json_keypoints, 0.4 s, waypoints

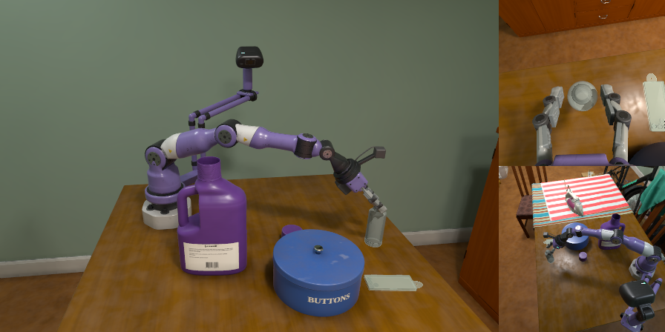R 548 252 126, 55 44 -71, 63 -78 0, 48. Camera 793 -596 579, -57 72 -39, 79 62 0
{"arm": {"points": [482.7, 198.5, 211.2, 527.0, 277.8, 125.9, 569.5, 225.3, 125.9]}}

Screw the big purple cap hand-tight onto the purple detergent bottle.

{"arm": {"points": [477.5, 195.3, 215.3, 522.5, 274.3, 130.0, 564.6, 221.4, 130.0]}}
